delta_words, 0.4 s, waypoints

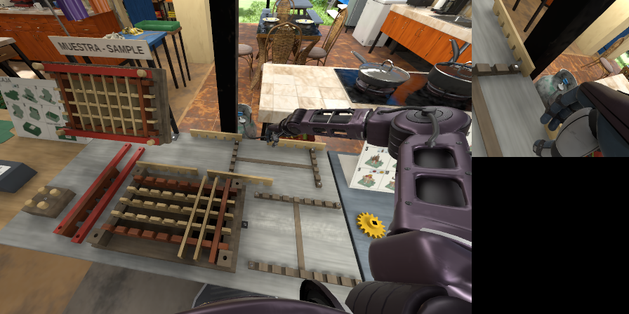R 150 493 496, 1 100 1, -38 -1 92, 19, tips 12 24 105, 20 55 105, 5 55 106, -8 34 56, -18 33 50. Base. Camera 602, 0 76 64, 100 0 0

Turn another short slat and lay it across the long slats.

R right 109 down 9 away 70 cw 28 tipleft 1 open 1t500500500i500501500m500500500r500500499l500500500 B500500500
